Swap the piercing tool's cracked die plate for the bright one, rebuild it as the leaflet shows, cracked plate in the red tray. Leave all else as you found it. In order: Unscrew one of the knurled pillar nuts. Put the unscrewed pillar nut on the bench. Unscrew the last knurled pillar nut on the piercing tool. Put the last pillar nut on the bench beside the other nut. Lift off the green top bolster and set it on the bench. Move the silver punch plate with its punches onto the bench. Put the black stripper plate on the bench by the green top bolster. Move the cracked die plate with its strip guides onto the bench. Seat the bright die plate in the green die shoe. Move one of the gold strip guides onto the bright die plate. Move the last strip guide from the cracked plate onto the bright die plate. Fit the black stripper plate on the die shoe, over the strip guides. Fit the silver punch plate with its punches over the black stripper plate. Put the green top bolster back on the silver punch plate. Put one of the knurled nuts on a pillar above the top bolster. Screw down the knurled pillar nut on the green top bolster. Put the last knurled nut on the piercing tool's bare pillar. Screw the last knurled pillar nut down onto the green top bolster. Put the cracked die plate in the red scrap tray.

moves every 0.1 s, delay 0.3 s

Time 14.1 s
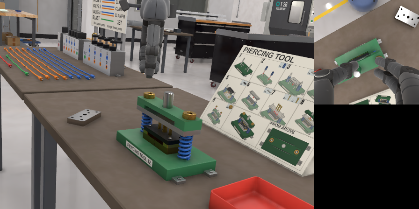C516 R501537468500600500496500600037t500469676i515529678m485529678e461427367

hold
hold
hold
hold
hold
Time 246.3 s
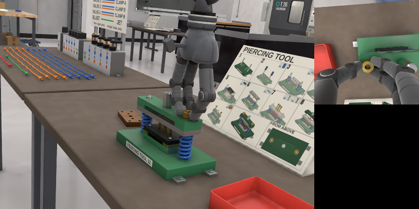C516 R525554438500600500467500594017t500480676i515519677m485520678e468450347

R499497502501547500500e501502501
R499497501500547500500t500510497i500496499m500495498
R499497502500546500500e501501502
R499497502501546500500t500507498i500497499m500496499e498493502
R499497502501548500500t500502499i500499499m500499499
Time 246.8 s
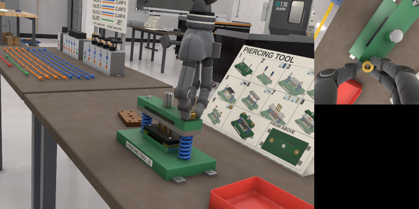C516 R525554439500600500551500586017t500479676i515518677m485519678e469453346

R499497502500547500500t500499500i500501500m500501500e501502501
R499497501500529500500t500498500i500502500m500502500e500498502
R499496501500504500500t500497500i500504500m500504500e497487504
R498496501500478500500t500496499i500505500m500505500e496486504
R498496500500459500500t500496499i500506500m500505500e496487504
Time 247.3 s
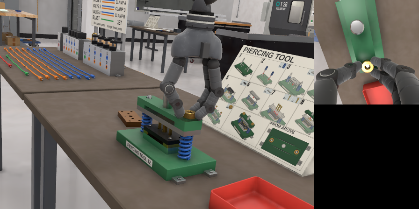C516 R524554439500600500598500520019t500478677i515519677m485520678e469452347

R499497499500452499500t500497500e499498501
R500498499500453499500
R500499499500454500500
R499498500500452500500e499493504
R499498501500450499500i500500501
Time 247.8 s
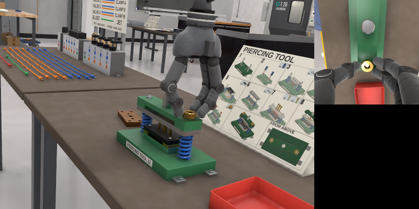C516 R525553439500600500583500556030t500473676i515525677m485526678e467446349

R499498501500450499500e498491505
R499499500500449500500
R499498501500449500500e497490506
R499499501500449499500
R499498501500449499500
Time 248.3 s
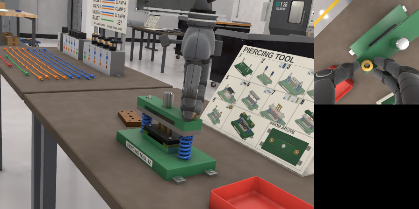C516 R525553439500600500510500599032t500472677i515526678m485526678e466442349

R499498501500449499500e497490507
R499498502500449499500
R499498501500449499500e497488509
R499498501500448500500
R498498502500449500500
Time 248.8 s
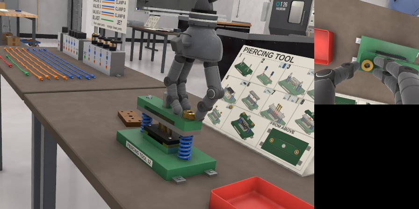C516 R526553439500600500427500568032t500472677i515526678m485526678e464436352

R498499502500449499500e496489509
R498498501500449499500
R498498501500449499500
R498498501500448499500e495487511
R498499502500448500500
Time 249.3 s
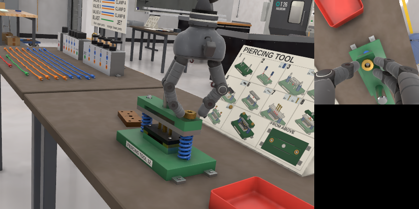C516 R526553440500600500402500482032t500472677i515526678m485526678e461429356

R498498502500449500500
R498498501501449499500
R497498500501451499500e498496504
R497498500500451500500e501501501
R497499500500451500500e503504501
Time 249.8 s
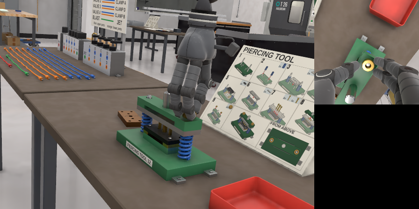C516 R526553440500600500455500410032t500472677i515526678m485526678e458422362

R498500500500451499500e503504500
R498500500500452499500t500502500i500498500m500499500e502503500
R497499500500451500500t500505500i500494500m500495500e503504500
R497499500500451500500t500505500e503504500
R498500500500460500500t500505500i500494500
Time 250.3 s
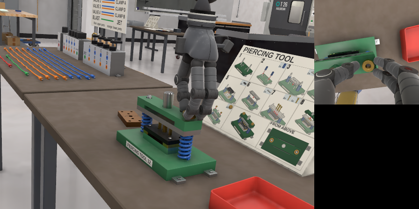C516 R525553440500600500541500409032t500472677i515526678m485526678e457420363

R499499500500479500500t500501500i500499500m500501500e502504501
R499498501500494500500t500502499i500498499m500499499
Rt500505498i500495498m500496499
hold
R498499501500505500500t500506498i500495498m500495499e505508497
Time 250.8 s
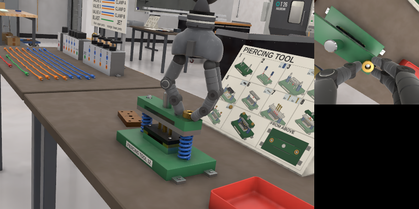C516 R525553439500600500591500459022t500477677i515521679m485522678e457420363

R498498501500523500500m500495499e509516491
R499498501500541500500t500506498i500494498m500493498
R499498501500550500500t500506498
R499498501500553500500t500507497i500494498m500492497
R499498501500552500500t500507498m500493498
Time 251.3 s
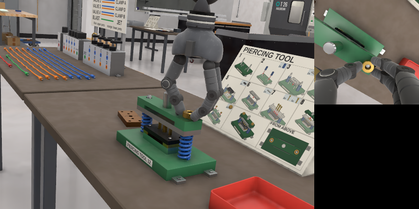C516 R525553440500600500585500447019t500480676i515519678m485522678e459423360

R499498501500552500500e507515496
R499498501500552501500
R499498500499553501500
R499498500499553500500
R498498500500552500500e506515496
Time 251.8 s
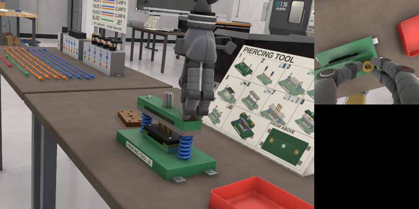C516 R525554440500600501509501400017t500480676i515519677m485521678e462431355

R498497500500552500500
R498497501500552500500
R498498501500552501500e506514498
R498498501500551501500
R498498501500550500500
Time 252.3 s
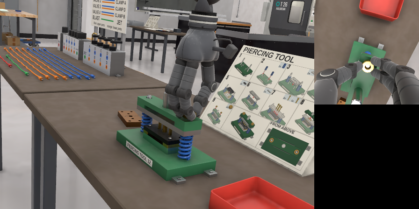C516 R526554439500600500425500434017t500480676i515518677m485521678e464438352

R498497501500550500500e504511499
R498497501500550501500
R498497501500550501500
R498498501500550500500
R498497502500550500500e504510499
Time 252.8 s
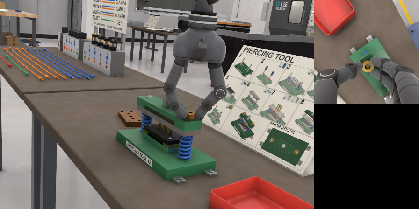C516 R526554439501600500402500520017t500480676i515518677m485520678e466444349

R498497502500550501500
R499497502500549501500
R499497502500550500500e503510499
R498498502500550500500
R498497502500549500500
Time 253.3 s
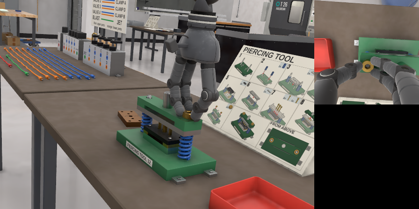C516 R525554439500600500455500589017t500479676i515518677m485520678e468449348

R499497502500548500500e501504500
R499497502500547500500e500499501
R499497502501546500500
R499497502501546500500e500501500
R499498501500546500500t500505498i500498499m500497499e499495503
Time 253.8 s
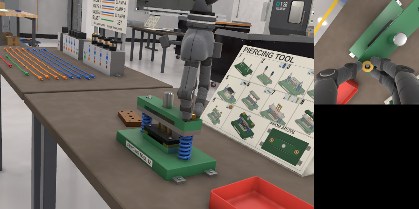C516 R525554439500600500541500591017t500479676i515518677m485520677e469453347

R499497502500548500500t500501500i500499500m500499500e500496504
R499497502500544500500t500499500i500501500m500502500
R499497501500522500500t500497500i500503500m500503500e499495502
R499497500500495500500t500497500i500505500m500504500e496485504
R498496500500471499500t500496500i500507500m500505500e495484504
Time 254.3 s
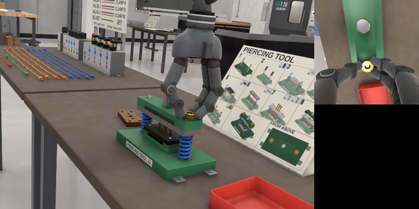C516 R524554439500600500595500530018t500478677i515518677m485520678e468451347

R498496500500456499500t500496499
R499497500500452500500t500497499
R500498500500454500500t500499500i500502501
R500499500500454499500
R499498500500451499500
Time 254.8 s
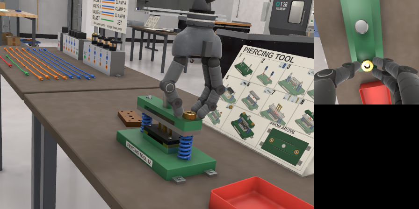C516 R525553439500600500590500545029t500473677i515524677m485525678e467446348

R498498500500449500500
R499498501500449500500e498492505
R499498501500449499500
R499498501500449499500e497489506
R499499501500450500500
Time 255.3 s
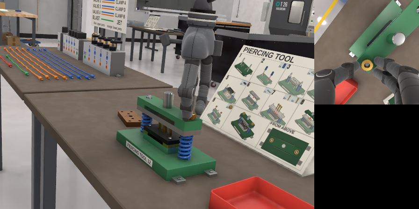C516 R525553439500600500523500597032t500472677i515527678m485526678e466443349

R500498501500449500500
R499499501500449499500e497490507
R499499501500449499500
R498498501500449499500e497488509
R498498502500449499500
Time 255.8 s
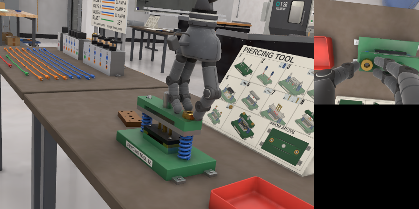C516 R525553439500600500437500578032t500472677i515527678m485526678e464438352

R499498502500449499500e496488508
R499498501500449500500
R498498501500449500500
R498499502500449499500e495488510
R498498501500447499500
